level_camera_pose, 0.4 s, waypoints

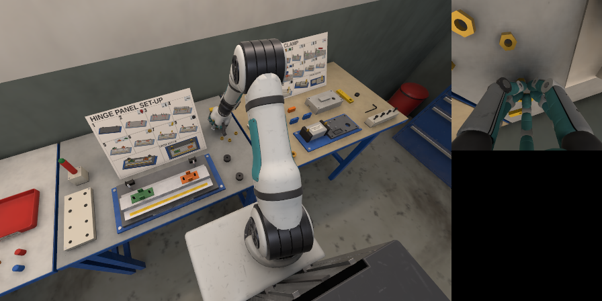R -50 791 713, -28 91 29, -64 -41 65, 12, tips 0 -13 146, 14 -4 147, 8 11 147, -9 12 147, -14 -4 147. Base. Head -23 55. Camera 818, 0 82 57, 100 0 0
R488698428472591529436459565012t500500500i500500500m500500500r500500500l500500500 B500500500 E500500

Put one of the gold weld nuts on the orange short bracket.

R495699428472592529436460565021t500487505
